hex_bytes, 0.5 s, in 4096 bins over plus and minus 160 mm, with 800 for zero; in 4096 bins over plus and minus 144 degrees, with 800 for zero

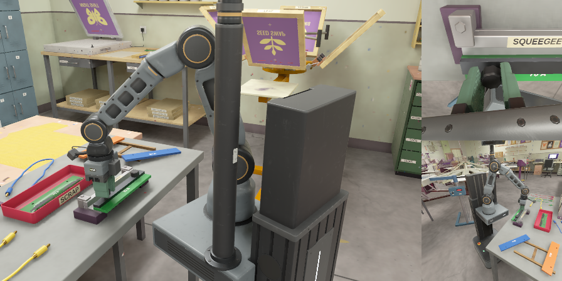R -295 508 885, 1 100 0, 21 0 98, 25. Base. Camera 586, 0 37 93, 100 -1 0

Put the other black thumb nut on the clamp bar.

8027FF85D800800800CB2800800800
